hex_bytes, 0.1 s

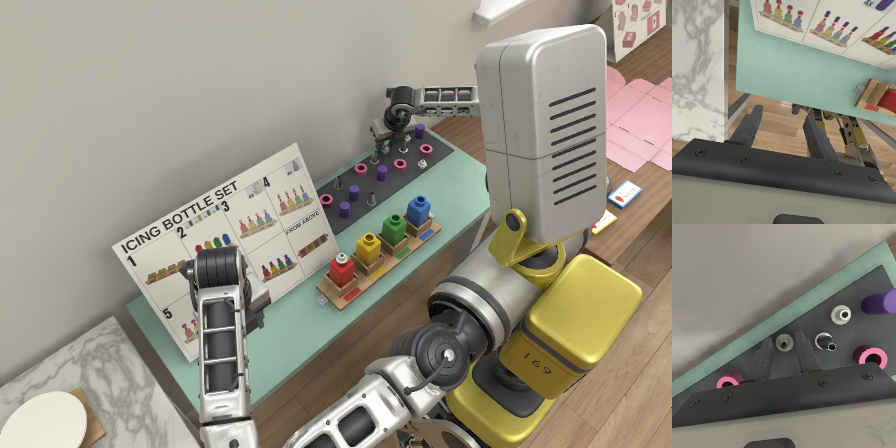R 145 915 998, -11 95 29, 93 0 37, 31. L -161 754 344, -1 100 0, 74 0 67, 57. Base. Camera 947, 0 79 61, 100 0 0

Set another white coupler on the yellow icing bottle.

800800800800800800FFF8008008008008008007A9800800800
